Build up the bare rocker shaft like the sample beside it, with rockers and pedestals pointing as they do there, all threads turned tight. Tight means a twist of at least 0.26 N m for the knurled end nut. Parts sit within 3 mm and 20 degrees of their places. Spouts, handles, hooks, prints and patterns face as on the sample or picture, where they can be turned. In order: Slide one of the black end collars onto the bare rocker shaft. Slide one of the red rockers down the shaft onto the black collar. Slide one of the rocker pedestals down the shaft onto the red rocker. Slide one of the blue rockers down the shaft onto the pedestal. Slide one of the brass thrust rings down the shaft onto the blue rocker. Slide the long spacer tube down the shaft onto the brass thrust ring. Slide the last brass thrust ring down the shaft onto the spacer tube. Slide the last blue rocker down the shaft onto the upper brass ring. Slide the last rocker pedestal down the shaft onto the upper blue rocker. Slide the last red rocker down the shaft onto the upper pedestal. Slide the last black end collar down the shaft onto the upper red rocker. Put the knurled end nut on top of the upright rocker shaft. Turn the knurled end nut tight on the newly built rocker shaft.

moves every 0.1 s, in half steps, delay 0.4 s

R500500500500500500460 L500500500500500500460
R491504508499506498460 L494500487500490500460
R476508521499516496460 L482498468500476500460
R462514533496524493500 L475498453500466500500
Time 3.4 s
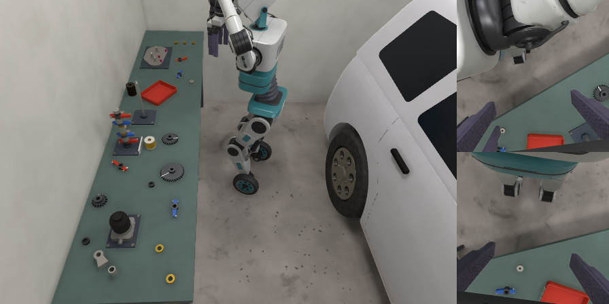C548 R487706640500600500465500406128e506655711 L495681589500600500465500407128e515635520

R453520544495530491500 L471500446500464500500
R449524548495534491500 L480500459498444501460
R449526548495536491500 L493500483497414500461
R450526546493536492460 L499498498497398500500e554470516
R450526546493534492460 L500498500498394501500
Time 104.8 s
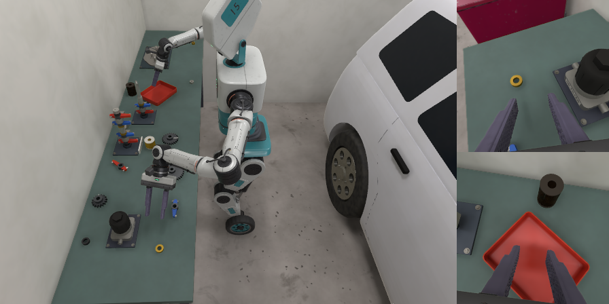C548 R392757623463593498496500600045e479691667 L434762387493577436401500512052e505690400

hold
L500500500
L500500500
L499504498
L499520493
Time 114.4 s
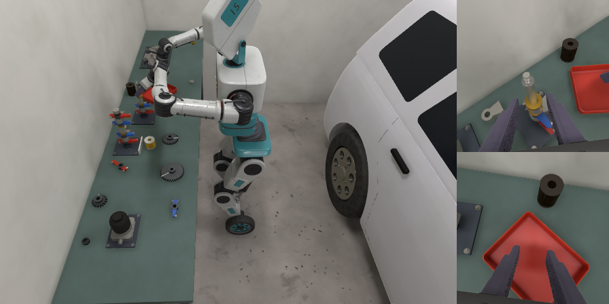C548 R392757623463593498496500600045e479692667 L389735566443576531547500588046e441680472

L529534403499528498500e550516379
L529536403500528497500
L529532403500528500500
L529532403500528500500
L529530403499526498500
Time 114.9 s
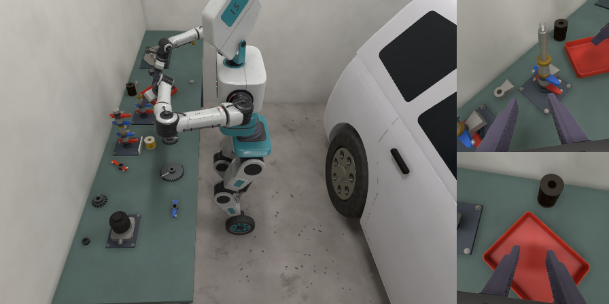C548 R392757623463593498496500600045e479692667 L400739542451576542565501576051e450682440

L529530403499526498500e582508430
L530530404500526500500
L530528401500524500500
L532528400499524498500
L532526403499526498500
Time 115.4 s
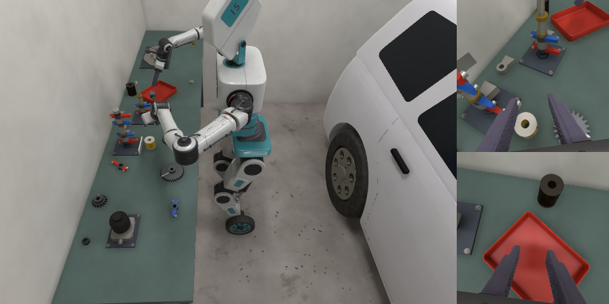C548 R392757623463593498496500600045e479691667 L409748515463576553582500557051e471687415

L532524403498526501500
L533522402498524501500
L536520402500524500500
L538518400500524500500
L538516400500524500500
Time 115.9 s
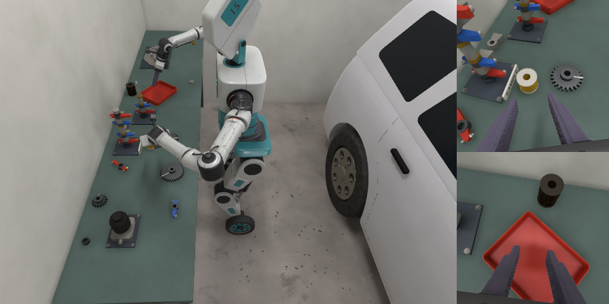C548 R392757623463593498496500600045e479691667 L417755487476576560593500536051e493691403

L538514400499524498500
L538512400497524500500
L539512399498522501500
L542510399500522500500
L542508399499522498500
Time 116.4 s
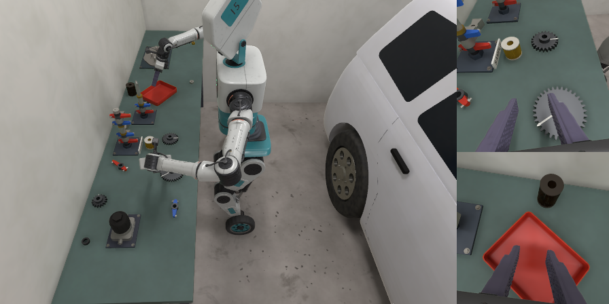C548 R392757623463593498496500600045e479691667 L427759459490576565599500515051e506691400

L540508401497522500500
L542510402497524500500
L543516406497522500500
L534526427497518500500
L524532452499514498500e476502503
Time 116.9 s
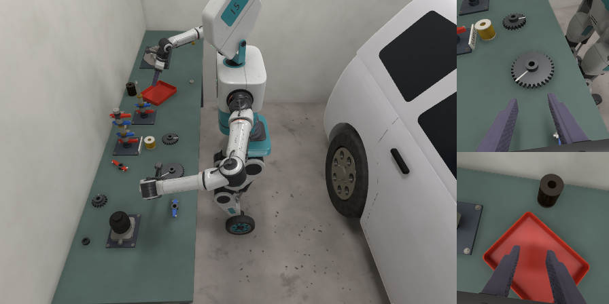C548 R392757623463593498496500600045e479691667 L439762431503576565600501495051e508692400

L514522477499508498500
hold
hold
hold
L499522508
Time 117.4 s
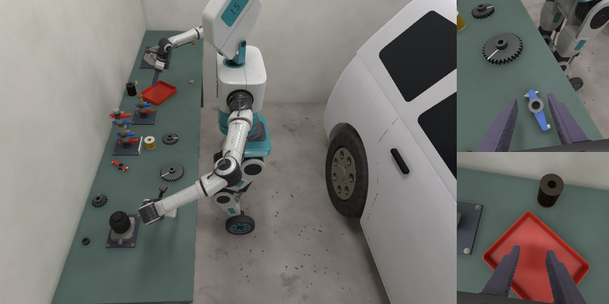C548 R392757623463593498496500600045e479692667 L447767414512576564598501480051e504693400

L502542517
L503546519
L503542516
L502532511
L501518507
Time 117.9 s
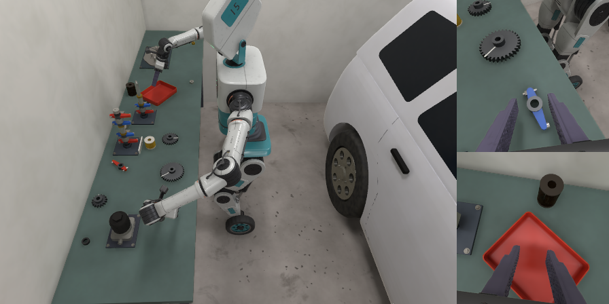C548 R392757623463593498496500600045e479692667 L447772416513576563598500480051e503694400

L501508504
hold
hold
L499498498500500500460
L499498498500500500460
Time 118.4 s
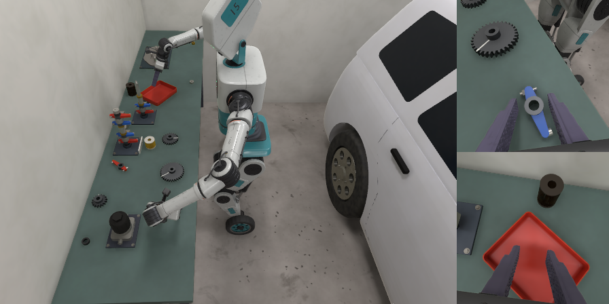C548 R392757623463593498496500600045e479692667 L448779419513576563598500480051e502695401

L500500500500500500460
hold
L500500500500500500464
hold
hold
hold
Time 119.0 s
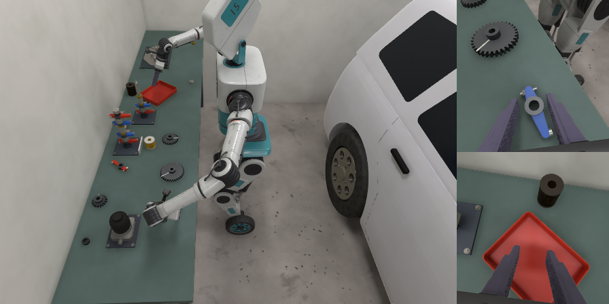C548 R392757623463593498496500600045e479692667 L448779419513576563598500480030e502695401

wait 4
L495478512500498500500
L487454530500492500500
L474444555500486500500
L463444576502482499500
L457450588503480500500
L456456592503478500500
L456460595503476500500
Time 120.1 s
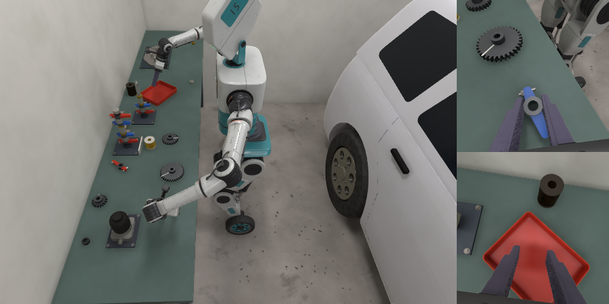C548 R392757623463593498496500600045e479692667 L446773423510577563599500484030e507693400

L456464595501476502500
L453464595501476502500
L453466595503476500500
L456466595503476500500
L456464595503474500500e467494505
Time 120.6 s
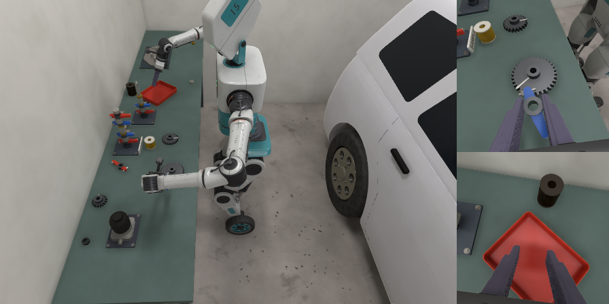C548 R392757623463593498496500600045e479692667 L434760448497576565600500504030e508691400

L458462595501474502500e458490507
L458464595500474500500e451490511
L460464594502472499500e442490516
L459462592503472500500e436488521
L461460592501470502500e430478529
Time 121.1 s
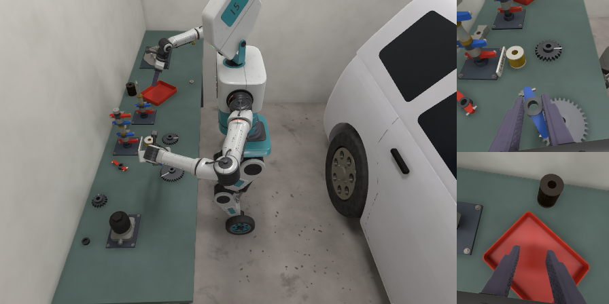C548 R392757623463593498496500600045e479691667 L421751475482576563596500528030e500690401

L463460594500470500500e423474536
L464458593500470500500e418472546
L464458590502468499500e415466558
L464458590502466499500
L464458590500466500500
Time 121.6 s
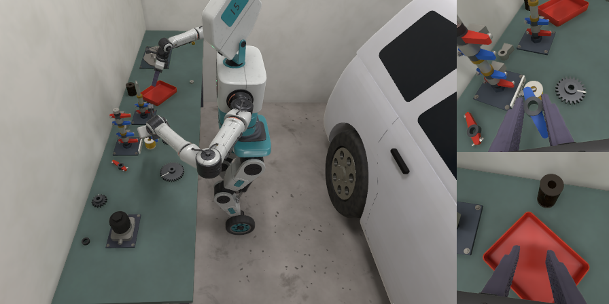C548 R392757623463593498496500600045e479692667 L410741501466576556586501552030e481685409

L463456591500468500500
L464458590502468499500
L464456590502466499500e442458612
L465456587501466502500e454456620
L463456588501468502500e465460624
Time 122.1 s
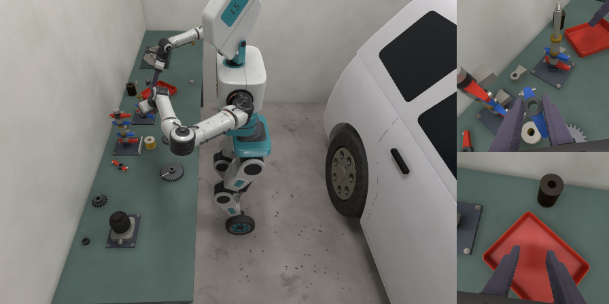C548 R392757623463593498496500600045e479691667 L401729527451576543566501575030e457675430

L463456588500468500500
L463460588500466500500
L466468586501468502500
L473486572501474502500
L480504550501480502500
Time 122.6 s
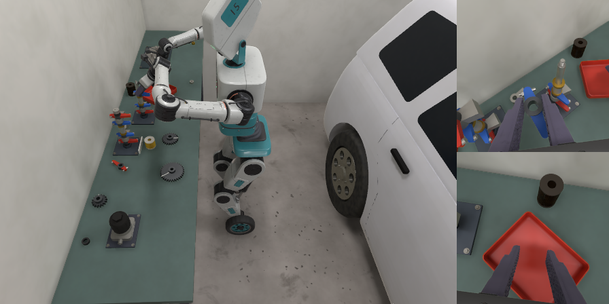C548 R392757623463593498496500600045e479691667 L390717551441577525540500592030e445664465

L487510525
hold
hold
L502500499500500500500
L500502500
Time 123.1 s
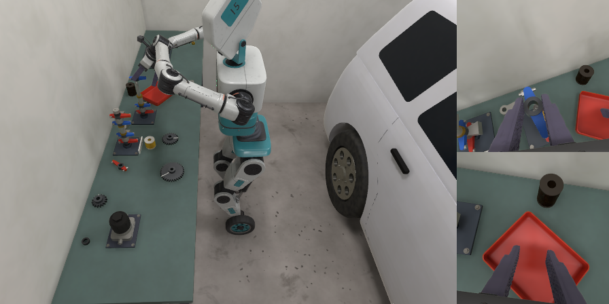C548 R392757623463593498496500600045e479691667 L383713570437577510515500599030e446664492

L496510501500504500500
L493522501500506500500
L494530500500504500500
L499534498
L500550500
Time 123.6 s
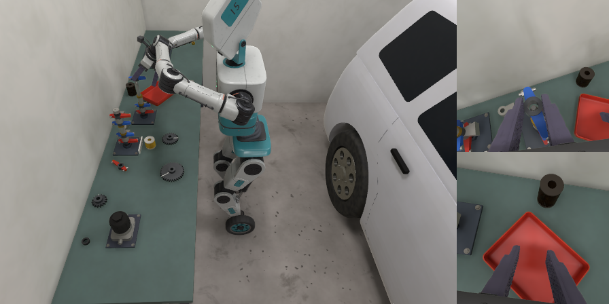C548 R392757623463593498496500600045e479691667 L382714571436577510516500599030e446664491

L500570500
L500578500
L500570500
L500548500
L500522500500500500515
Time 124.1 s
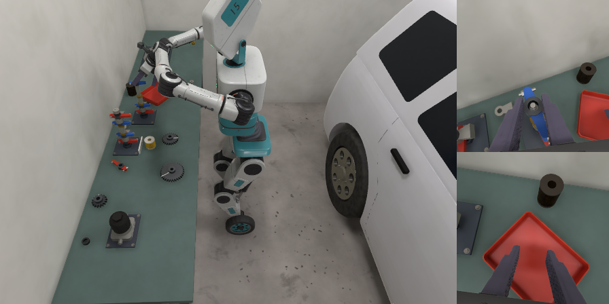C548 R392757623463593498496500600045e479691667 L381725570437577512518500598030e444670490

L500506500
hold
hold
hold
hold
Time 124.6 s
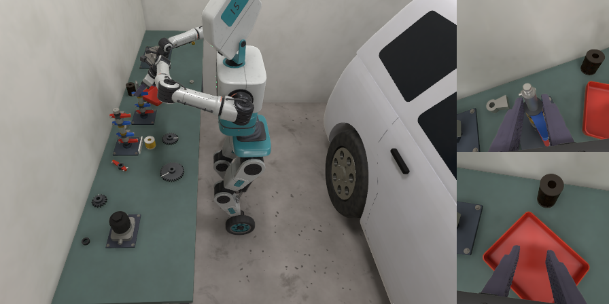C548 R392757623463593498496500600045e479691667 L381738571436576512518500598030e443676491

L519482497
L539464493
L559456480
R502500496501500502539 L572460464500502500500
R510494472 L569474442500506500500e506462431
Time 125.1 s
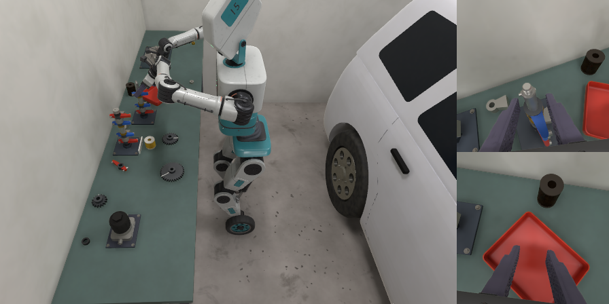C548 R392757623463593498496500600045e479691667 L383737570437576512518500598045e443675490

R519488446500502503500 L557486423499506498500
R526482421 L548496410499508498500
R533480407500502503500e466494482 L540502406499510498500
R533478399501500504500e453488474 L527516404500510497500
R532480397500500506500 L513530403500510497500
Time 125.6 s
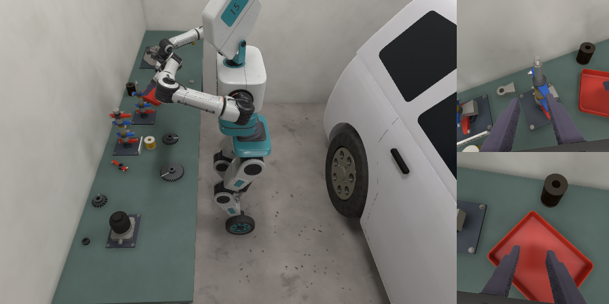C548 R394756616461592499497500600064e477692666 L400728558437576514522500598045e444666474

R529480397500502506500 L495546409499510498500
R527480397500502506500 L480556419499510498500e530532415
R521482396 L472562423499510498500e533534423
R517482395498502504500 L469562426500512500500e539540426
R507484393498502507500 L469562426500512500500e541540435
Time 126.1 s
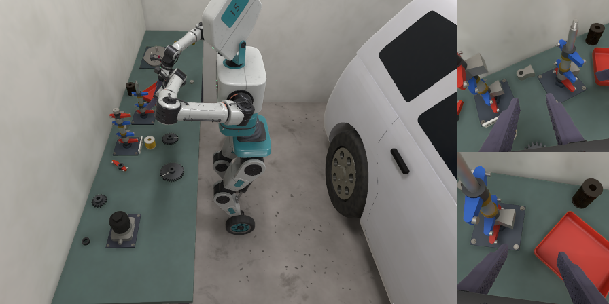C548 R403750589457590499498500600084e464690658 L406734532439576521532500595045e450670444

R496488392499500508500 L469558429500512500500e542532442
R475496399499500508500 L476548439500512500500e535524458
R452504409499502511500 L480536453500510500500
R430518429499502511500 L489520475
R413532449499502511500 L498506491
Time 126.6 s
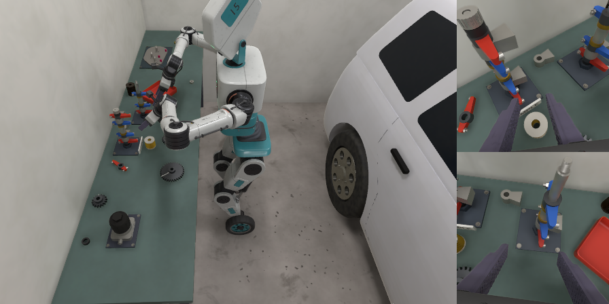C548 R406746560452588500499500600084e445688635 L397751512442577527542500591045e461680425

R402540477499502514500
R398546496499500514500
R400550508499500511500
R406554511499502511500 L498500501
R426554509498500510500
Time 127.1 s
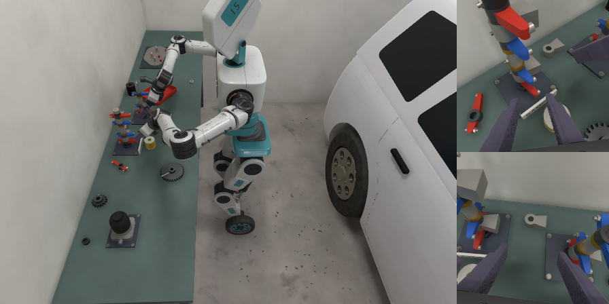C548 R386752542443582502502499600084e437692615 L395756505443577530546500589045e465682420

R448546508498500507500
R473528508
R491510505
hold
hold
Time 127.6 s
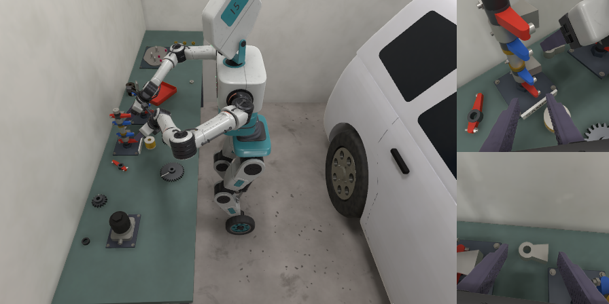C548 R365765543436577502504500600084e437700610 L395756505443577530546500589045e465682420

R491520502
R483540502
R482548500
R484542500
R489530499
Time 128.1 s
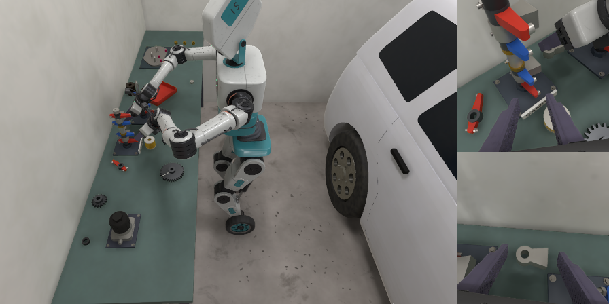C548 R363768544436577502503500600084e437702610 L395756505443577530546500589045e465682421

R493518501
hold
R500502500
R500502500500500500460
R500500500500500500460
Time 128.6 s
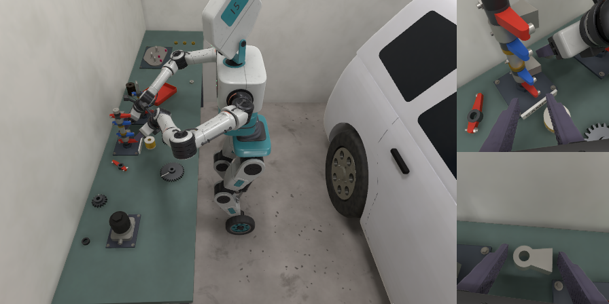C548 R359778544436577502503500600084e438707606 L395756505443577530546500589045e465682421

R500500500500498500460
hold
R500500500500500500460
R500500500500502500490
R500500500500500500490
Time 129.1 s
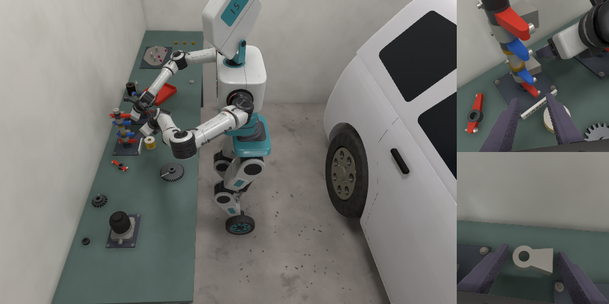C548 R359778544436577502503500600074e438707606 L395756505443577530546500589045e465682421

R500500500500500500490
hold
hold
hold
hold
hold
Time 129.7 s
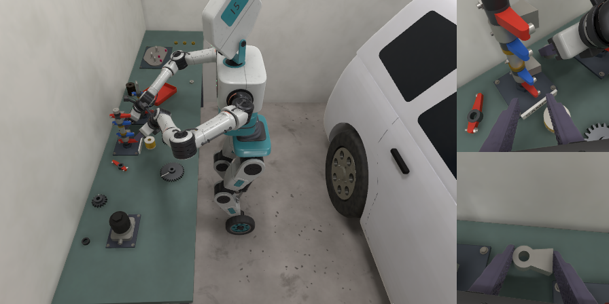C548 R359778544436577502503500600064e438707606 L395756505443577530546500589045e465682421

R506476500500498500500 L516500497
R510448499 L534500494
R518422500500496500500 L547498490
R530410498500494500500 L553500488
R537406500500492500500 L549502489
R541406498500490500500 L539500493
R544408499502490499500 L523500496
R546408497502490499500
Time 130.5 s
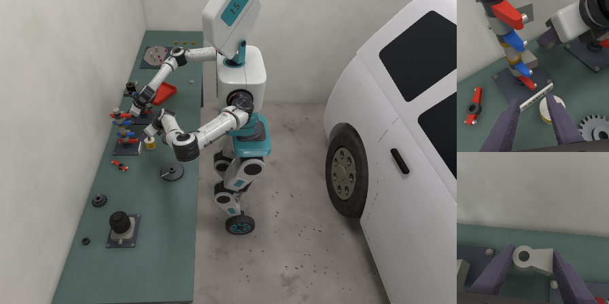C548 R362766544436577500501500600064e437700612 L403756503443576530546500589045e470683416

R544408499500488500500
R540408503500486500500
R530406510500482500500
R516412521500478500500
R480434528500472500500
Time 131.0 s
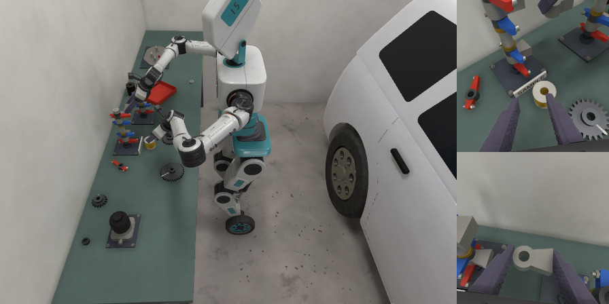C548 R374740543436577494491500600064e439688621 L410756502443576530546500589045e473684414

R447454531500466500500
R432450517500466500500
R435440499500468503500
R448442487500472503500
R464452486501480502500
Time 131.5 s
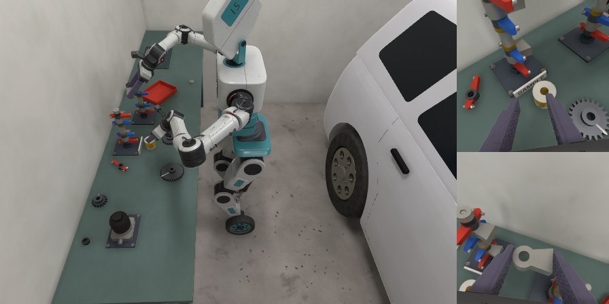C548 R376719548439577480469500595064e443681632 L410756502443576530546500589045e473684414

R481472493501490502500
hold
hold
R500500500
hold
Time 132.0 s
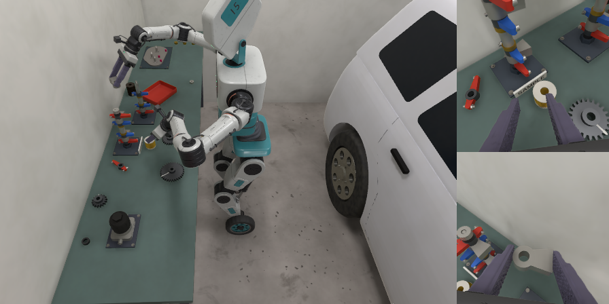C548 R362705548446577466447500585064e442677627 L409756502443577530546500589045e473684414

B500500493
B500500479
R501498504 L500500503 B500500465
B500500452
B500500442
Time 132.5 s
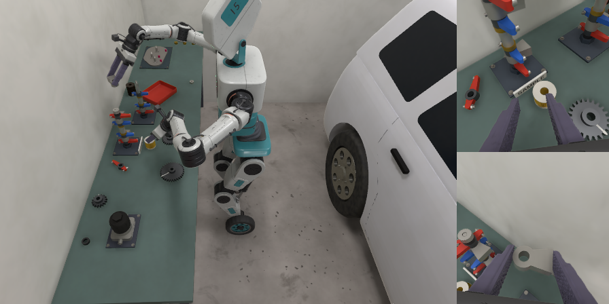C548 R362705549446577466447500585064e442678627 L409756503443577530547500588045e472684414

R501500502 B500500435
L500500503 B500500431
B500500429
R501498502 B500500431
B500500436
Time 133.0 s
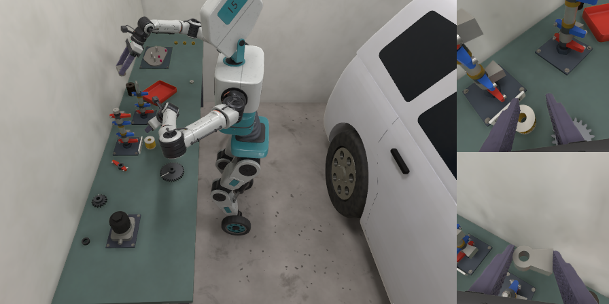C548 R367705581440577477464500593064e461678643 L405756526450577541563500578045e449684427

B500500444
R499498498 L500498497 B500500455
B500500467
R499500496 B500500481
R499500496
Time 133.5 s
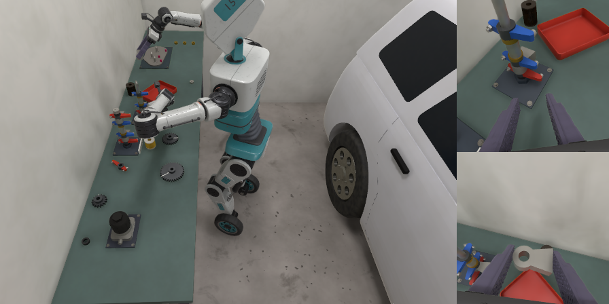C548 R383705620436577493489500599064e490678656 L406756558462577552580500560045e423684451

L500500497
R499498498
hold
L500500500
hold
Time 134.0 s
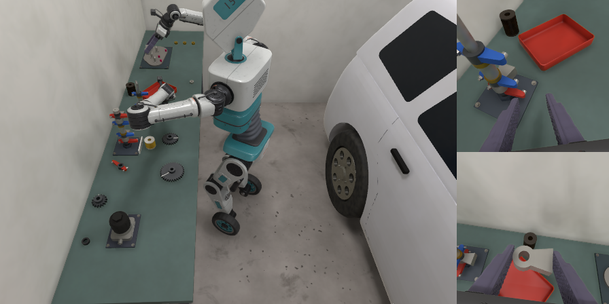C548 R389705629436577497495500600064e498678658 L408756566465577554584500554045e418684458

hold
R499500474 L503494473496498498506
R495500446 L506488444490494495500
R493500419 L508484418488492492500
R491500404 L508482403486492491500
R488500399 L504484395485490489500
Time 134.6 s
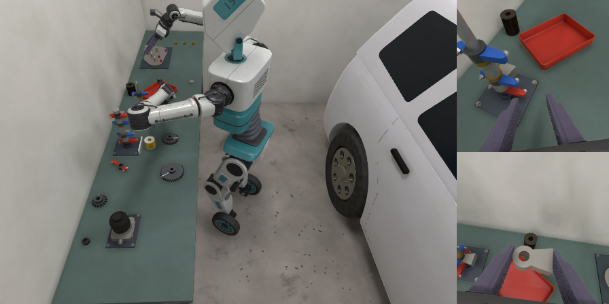C548 R388705627436577497495500600064e497677657 L408756563465577553584500555045e419684456

R490500397 L500488394484490488500
R490502397 L494494393482490486500
R490504397498500501500 L487500394481488485500
R491506399 L474508398482488486500
R492510406 L463518400482490486500
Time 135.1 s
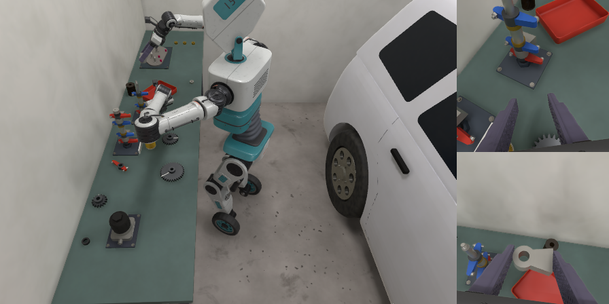C548 R386705601436577497496500600064e486675647 L409751537469586540579500562051e433683436

R493524429 L454526408484490485500
R496536459 L446528414484490485500
R497526484 L442528418484490485500
L440526420485488486500
L439522418485488486500
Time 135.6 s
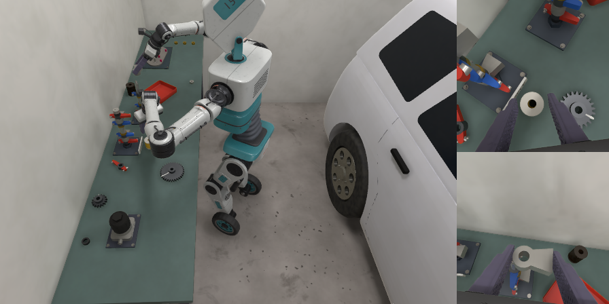C548 R383709576436577497496500600064e476673631 L401754509479595523572499569051e446687425

L439518418484490485500
R501500502 L437518422485490486500
L439522428487490488500
L454530445489492491500
Re502500499 L471536464492494494500e479494521
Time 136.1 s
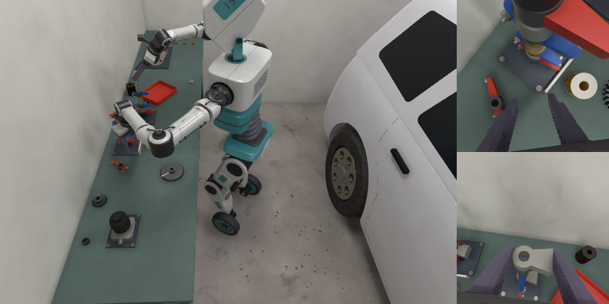C548 R383712573436577497496500600064e475675630 L384761487492599508565499576051e442687428

L487524482
hold
hold
L500500500
R499502498
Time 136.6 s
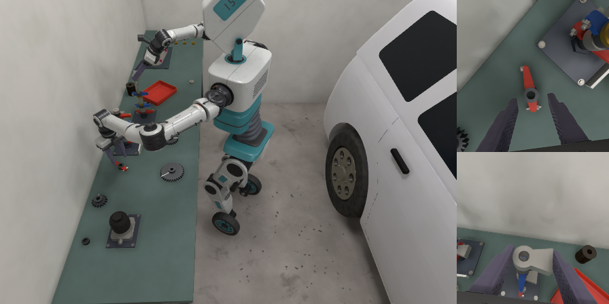C548 R383713574436577497496500600064e476675630 L374768474501600500560500580051e435686434

R494512500
R490522498
R493528498
R497532500 L500504500
R500542500 L500522500
